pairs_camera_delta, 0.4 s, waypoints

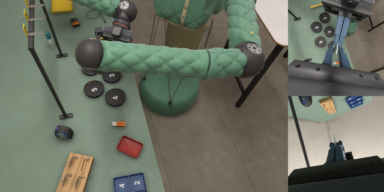R -126 -139 897, -27 93 -24, 96 26 -6, 1. L -134 -116 880, 7 0 100, 96 26 -7, 18. Camera 1853, 4 -54 -84

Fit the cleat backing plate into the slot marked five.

R: position x=+0 y=-1 z=+0 grip=-1 | L: position x=+2 y=+0 z=-1 rotation rx=+0.0 ry=-0.1 rz=+0.0
